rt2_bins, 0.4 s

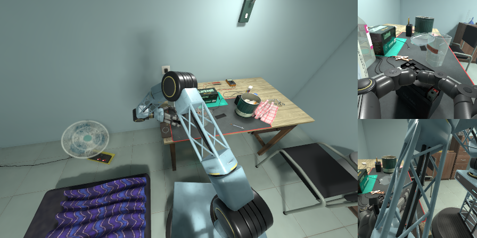R 666 244 851, 27 -95 -14, -96 -28 3, 2, tips 0 -15 158, 30 108 169, 0 10 160, -30 115 166. Base. Head 2 48. Camera 19 206 1497, 67 2 -74, 3 -100 0

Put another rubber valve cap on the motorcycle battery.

0 128 129 126 128 128 128 255 128 128 128 128 128 128 128 128 128 128 128 128 128 128 128 128 128
